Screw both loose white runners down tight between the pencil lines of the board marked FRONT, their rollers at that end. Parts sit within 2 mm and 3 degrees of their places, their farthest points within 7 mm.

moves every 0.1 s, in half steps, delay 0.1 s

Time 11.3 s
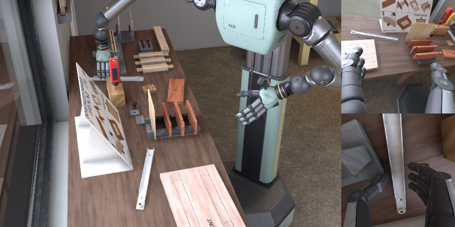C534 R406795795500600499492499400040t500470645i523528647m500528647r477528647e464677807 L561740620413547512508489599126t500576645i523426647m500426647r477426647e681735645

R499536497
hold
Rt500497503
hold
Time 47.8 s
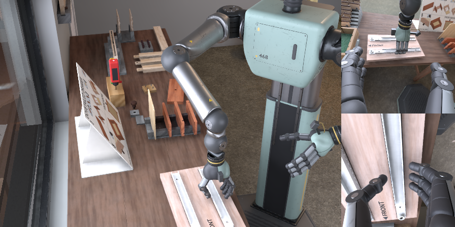C534 R531790556503600501597497524042t500469645i523529647m500529646r477529646e498685613 L590740548412548505500489599126t500576645i523426647m500426647r477426647e709735583

R499498502
hold
R499486502t500496500i500504500m500504500r500504500
R499466502t500492500i500507500m500508500r500507500
R495450502495502496500t500489500i500510500m500510500r500510500
R487440501491508491500
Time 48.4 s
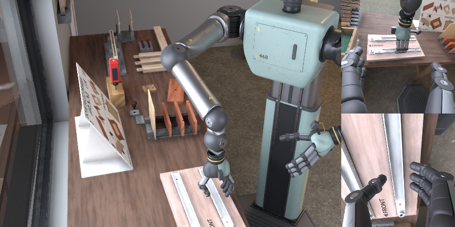C534 R531787556503600501597497524048t500467645i523532647m500532646r477532646e498683614 L590740547412548505500489599126t500576645i523426647m500426647r477426647e709735583

R473448497482516486500
R458470490472524479500
R447484487467530472500
R447488487465532471500e431530605
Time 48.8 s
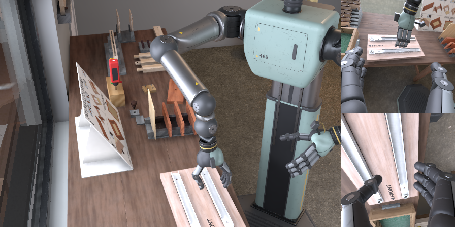C534 R526777554512598487598490514063t500459645i523539647m500539646r477539646e486680625 L590740548412547505500489599126t500576645i523426647m500426647r477426647e709735583

R448490488463532470500e442532606
R450490489463532470500e454540604
R450490489463532470500
R448490490463532470500
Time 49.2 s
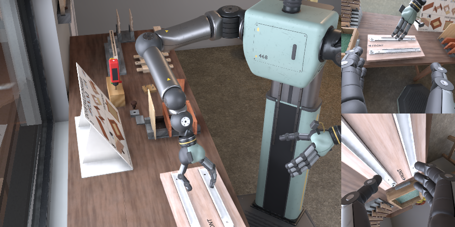C534 R515775550526587458595469496064t500458645i523539647m500539646r477539646e473687648 L590740548412548505500489599126t500576645i523426647m500426647r477426647e709735583

R444488497465532471500
R444486508467536470500
R446480524470538469500
R442476542474540471500
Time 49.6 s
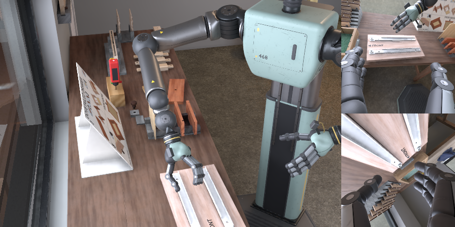C534 R504773549529566431583447484064t500458645i523539647m500539646r477539646e469697669 L590740548412548505500489599126t500576645i523426647m500426647r477426647e709735582

R441472559480540471500
R442468575487542470500e504488598
R445464585493540471500
R447464590496538474500
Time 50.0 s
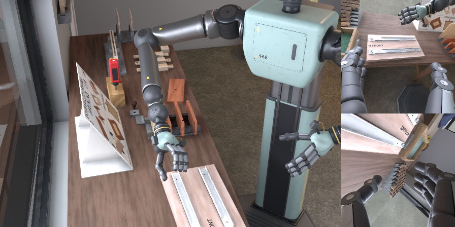C534 R491767560517549415562428471064t500458645i523539647m500539646r477539646e469698691 L590740548412548505500489599126t500576645i523426647m500426647r477426647e709735582

R450464592498536475500
R451464590498536475500
R452464588498534475500
R451464590498534475500
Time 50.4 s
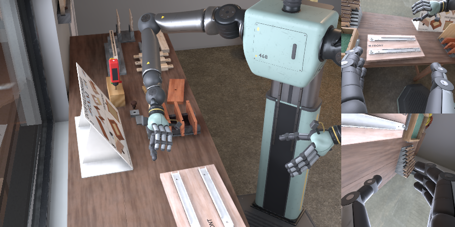C534 R479759580502546411537417458064t500458645i523539647m500539646r477539646e473691712 L590740548412548505500489599126t500576645i523426647m500426647r477426647e709735583

R451464590498534475500
R451464590500534476500
R452464588501534474500
R454466589502534475500
